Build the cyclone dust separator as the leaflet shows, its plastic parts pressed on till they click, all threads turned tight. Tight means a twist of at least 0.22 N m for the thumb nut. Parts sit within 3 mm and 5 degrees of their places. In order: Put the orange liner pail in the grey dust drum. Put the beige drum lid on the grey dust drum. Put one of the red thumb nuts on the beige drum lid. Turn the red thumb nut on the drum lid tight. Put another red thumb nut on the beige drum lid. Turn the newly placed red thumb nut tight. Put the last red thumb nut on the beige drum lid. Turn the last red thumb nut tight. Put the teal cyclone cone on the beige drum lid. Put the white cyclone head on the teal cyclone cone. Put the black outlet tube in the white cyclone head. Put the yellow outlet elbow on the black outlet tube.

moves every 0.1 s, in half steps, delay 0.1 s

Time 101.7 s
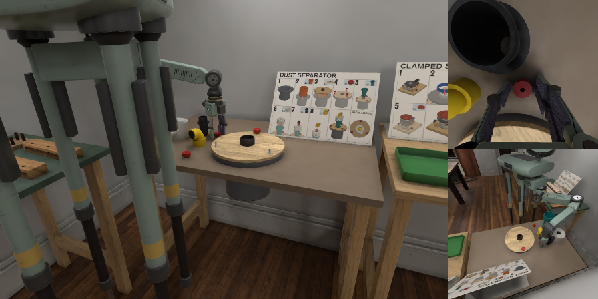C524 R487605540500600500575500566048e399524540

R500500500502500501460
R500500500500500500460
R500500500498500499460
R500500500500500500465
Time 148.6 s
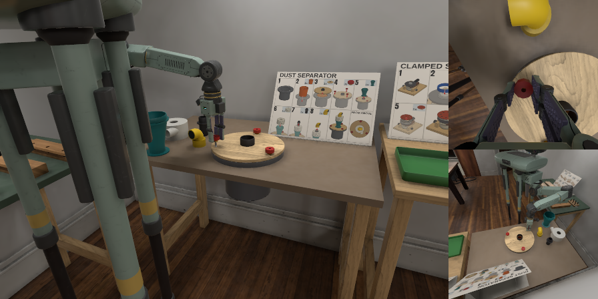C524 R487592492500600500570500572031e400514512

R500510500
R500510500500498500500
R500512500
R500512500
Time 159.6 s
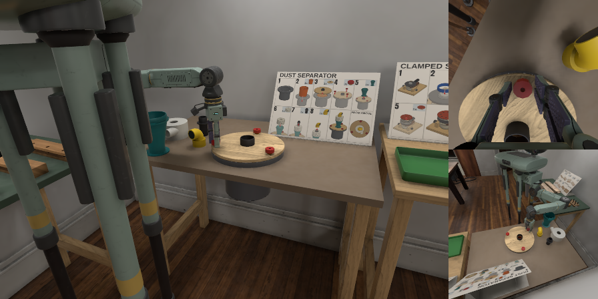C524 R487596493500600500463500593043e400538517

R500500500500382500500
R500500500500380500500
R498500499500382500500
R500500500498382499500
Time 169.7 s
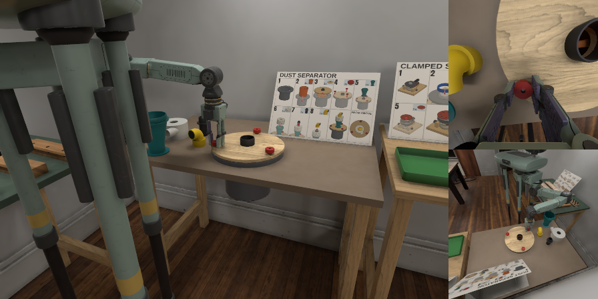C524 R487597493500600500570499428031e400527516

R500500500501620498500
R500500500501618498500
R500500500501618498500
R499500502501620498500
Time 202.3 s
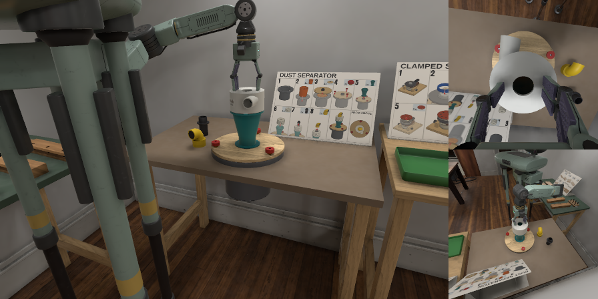C524 R518546495500600500405500532071e431504504

R501524503499500502508
R501518503499500502510
R501506503499500502507
R499494502
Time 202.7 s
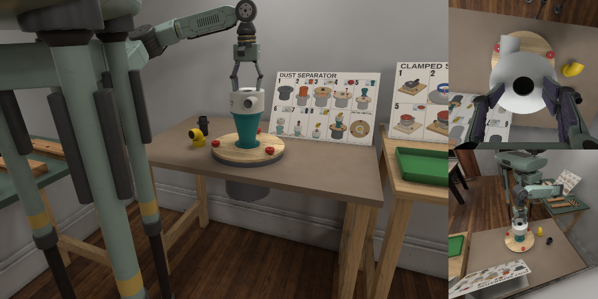C524 R519546495499600500405499532079e431505504

R499482502
R500480500
hold
hold
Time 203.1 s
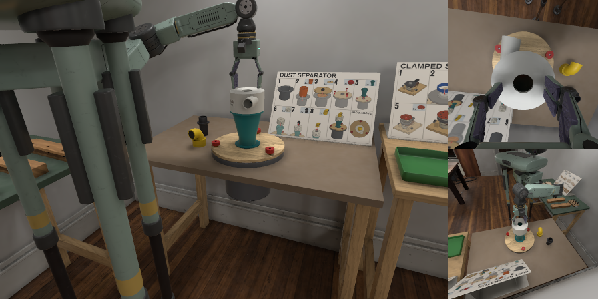C524 R518543496499600500405499532077e431503503

hold
R500484500
R497468503501502498496
R481464521501506498500
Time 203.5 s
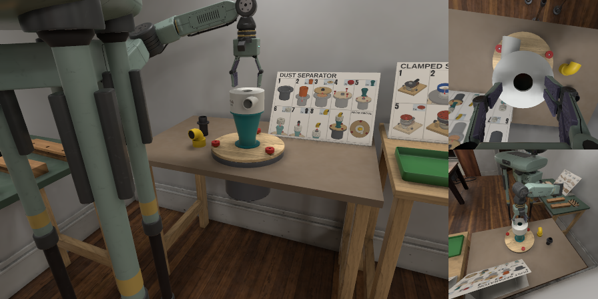C524 R518540496500600500405500532077e431502502

R461476544500510500493e463490505
R444496564500512500500
R434510576500512500497
R431516579500510500500
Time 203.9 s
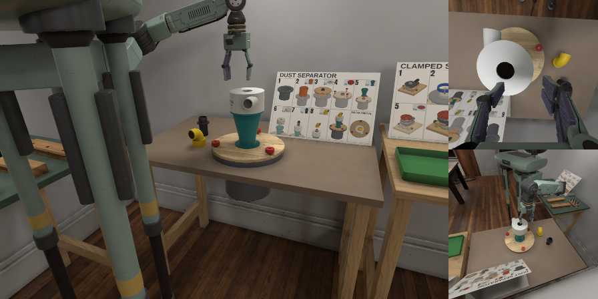C524 R507538509500600500408500540067e420502506

R433518577499510502497
R433518577499512502500
R431518579500512500497
R430518581502510501500
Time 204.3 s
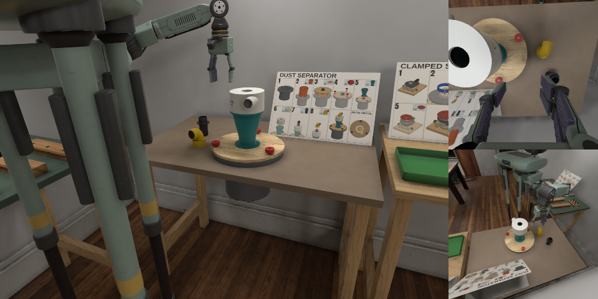C524 R492542526500600500412500548061e407507509

R433520577502510501496
R433524577500510500500
R437532572500510500500
R445554562502510501500
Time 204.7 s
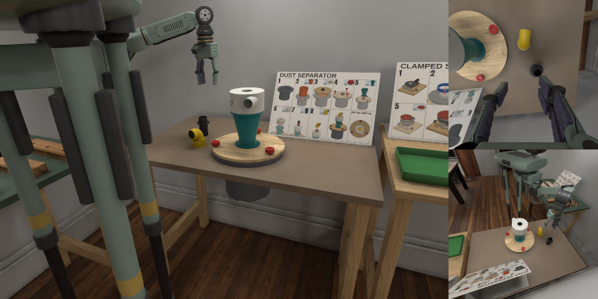C524 R477547543500600500416500555057e397512511

R460576546
R477592526500504500500
R493594510500502500500
R499582504
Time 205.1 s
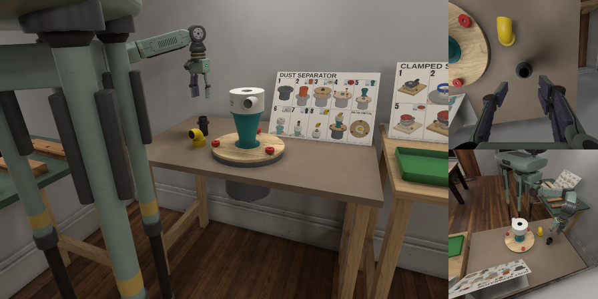C524 R472566549500600500418500558057e390522514

R500568500
R501552498
R500532500
R498516499
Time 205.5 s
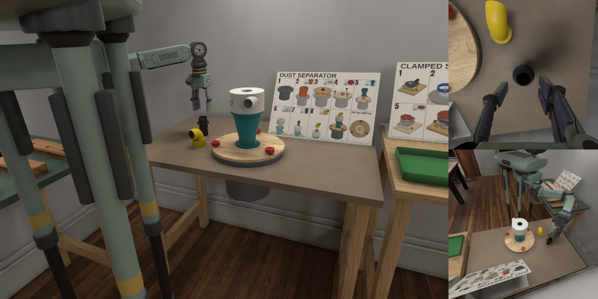C524 R472578549500600500418500558057e389528515

R500504500
hold
hold
R499512497
R497528497
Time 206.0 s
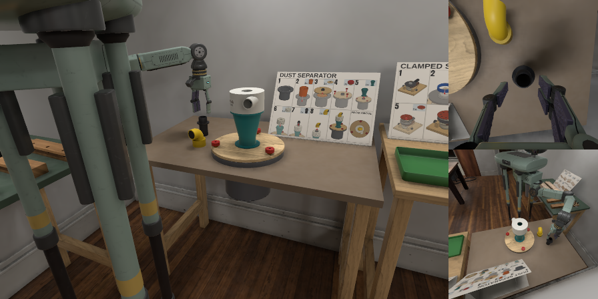C524 R472579549500600500418500557057e389528515

R496538499
R498542499
R500536500
R500526500
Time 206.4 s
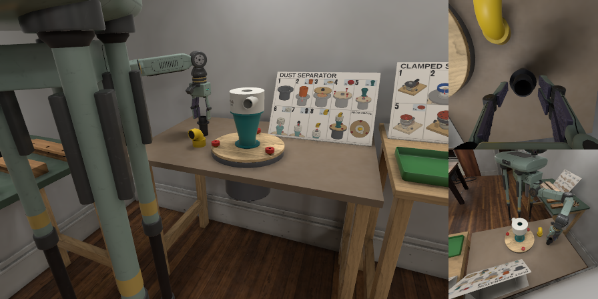C524 R471587549500600500418500557057e387532515

R500514500
hold
hold
R500500500499500502460
R500500500499500502460
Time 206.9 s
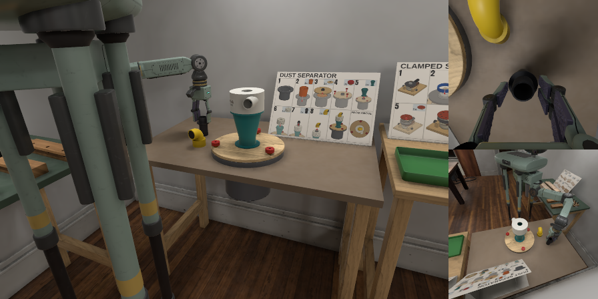C524 R471589549500600500418500557057e388533515

R500500500500500500460
R500500500500500500460
R500500500500500500460
R500500500500500500490
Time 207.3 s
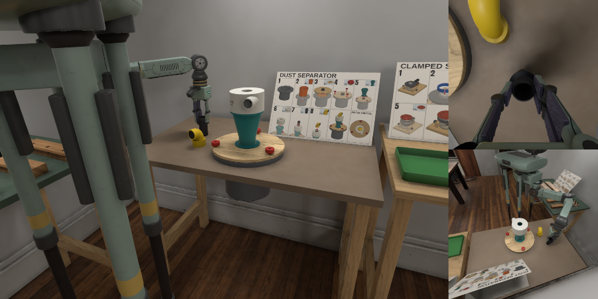C524 R471589549500600500418500557038e388533515

R500500500500500500490
R500500500500500500490
hold
hold
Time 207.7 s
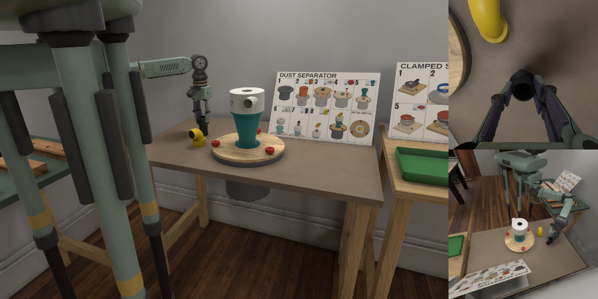C524 R471589549500600500418500557038e388533515

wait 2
R500482500
R500460500
R500434500
R500414500
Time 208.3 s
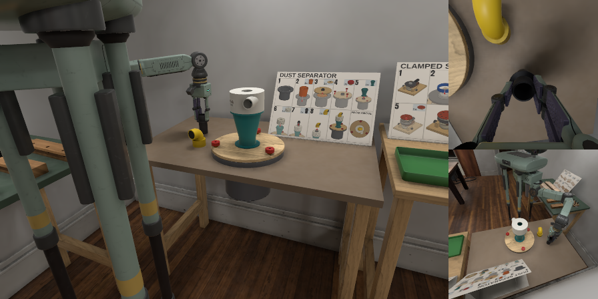C524 R471583549500600500418500557038e388529515

R500398500
R500394500
R504394495
R507396490
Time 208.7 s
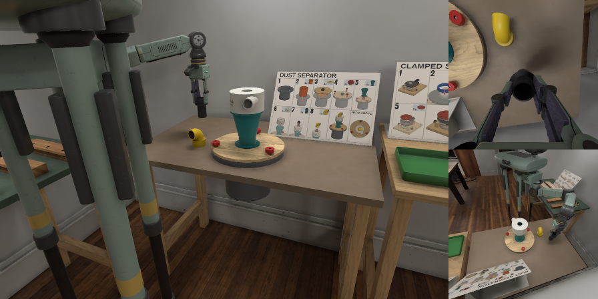C524 R472558549500600500418500557038e391518513

R517400480
R529406467
R542418453
R552432441
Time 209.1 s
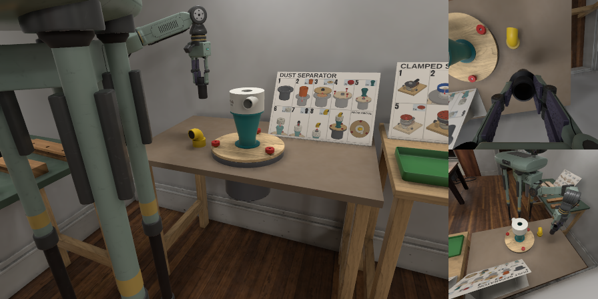C524 R476539543500600500418500557038e399508510

R562446431
R566458424
R569466423
R569470421
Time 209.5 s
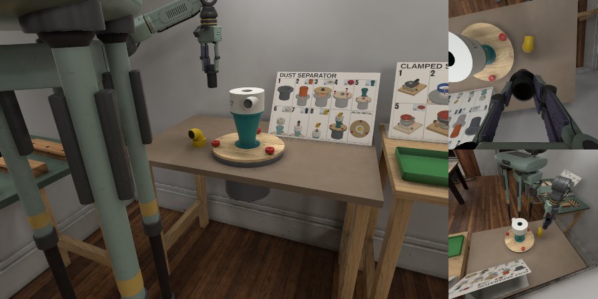C524 R489528528499600500418499557038e411501506

R569472421
R569472423
R569472421e562474471
R567472423
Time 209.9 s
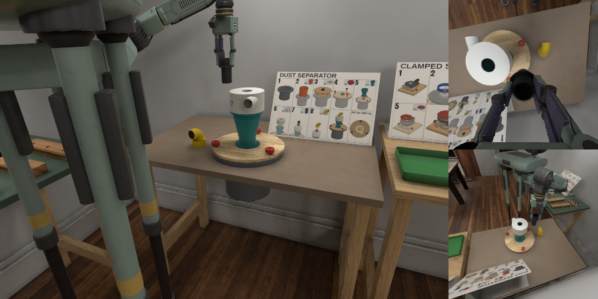C524 R505522511499600500418499557038e424496501

R565478426
R555492438
R536518461
R513538485
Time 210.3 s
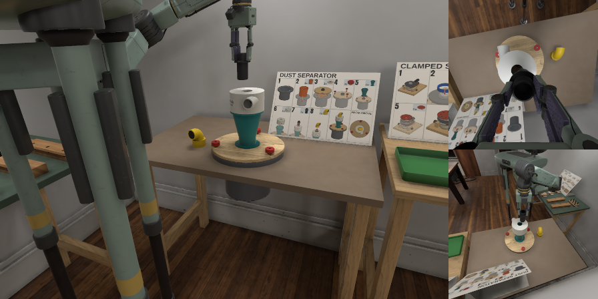C524 R518519496499600500418499557038e435494496

R501540498
R499526502
R500512500
hold
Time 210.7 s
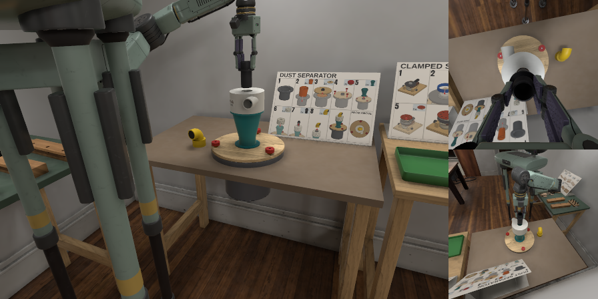C524 R518526495500600500418500558038e434497498

hold
R499500502
R499504502
R502508501
R502508501
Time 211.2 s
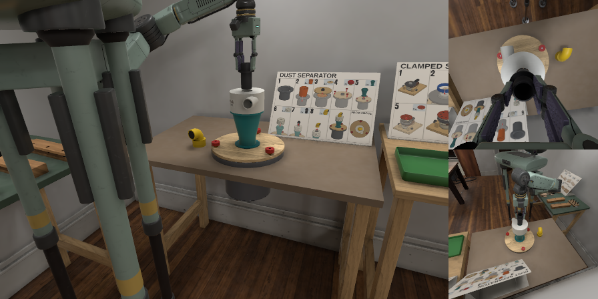C524 R518527495500600500418500557038e434498499

R502508501
R500508500
R500510500
R500510500
